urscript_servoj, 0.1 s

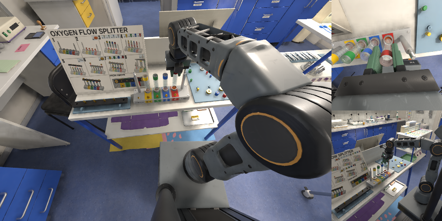R joints -19 -6 108 -4 64 15, 430 115 146, 26 2 -97, 9 -100 0, 23. Torso joints 302. Base. Camera 8 166 495, 52 -1 -86, -1 -100 0
servoj([-0.3342, -0.1057, 1.8839, -0.0734, 1.1094, 0.2631])
rq_move(192)
set_torso([0.302])
set_base([0.000, 0.000, 0.0000])

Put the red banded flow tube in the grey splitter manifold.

servoj([-0.3345, -0.1036, 1.8986, -0.0743, 1.0928, 0.2646])
rq_move(219)
set_base([0.000, 0.000, -0.0003])
